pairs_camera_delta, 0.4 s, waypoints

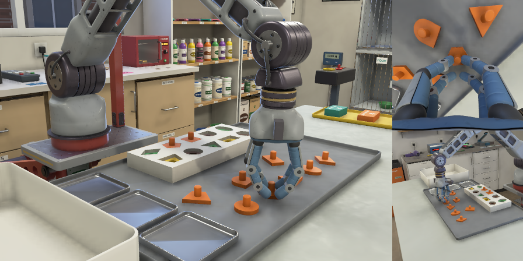R 137 101 703, -1 96 27, 99 4 -11, 10, tips 18 -13 147, 18 14 148, -18 11 147, -18 -10 147. Base. Camera 318, 1 -96 -27

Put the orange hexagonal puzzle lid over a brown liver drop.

position x=+0 y=-23 z=+0 rotation rx=+0.2 ry=+0.8 rz=+0.5 grip=-10 thumb thumb_x=+0 thumb_y=+8 thumb_z=-4 index index_x=+0 index_y=-15 index_z=-7 middle middle_x=+0 middle_y=-10 middle_z=-5 ring ring_x=+0 ring_y=+11 ring_z=-6 | base forward=+0 left=+0 turn_left=+0.0
